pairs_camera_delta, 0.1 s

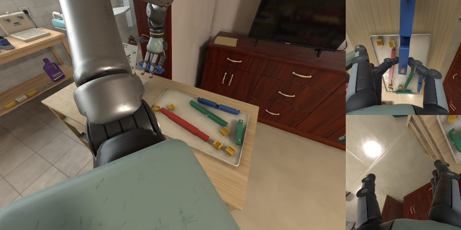R 493 103 318, 0 67 74, -42 -67 61, 126, tips 0 -75 145, 23 74 147, 0 74 147, -23 74 147. L -78 -241 705, -6 70 71, 56 -56 61, 13, tips 0 16 143, 23 -86 142, 0 -14 145, -23 -78 145. Base. Head 65 48. Camera 600, 0 -67 -75

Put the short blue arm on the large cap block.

R: position x=+0 y=+0 z=+0 rotation rx=+0.0 ry=+0.1 rz=-0.1 | L: position x=-35 y=-26 z=-34 rotation rx=-0.2 ry=-0.5 rz=+0.1 grip=-13 thumb thumb_x=+0 thumb_y=-25 thumb_z=-13 index index_x=+0 index_y=-3 index_z=-2 middle middle_x=+0 middle_y=+37 middle_z=-23 ring ring_x=+0 ring_y=+0 ring_z=+0 | base forward=+0 left=+0 turn_left=+0.0
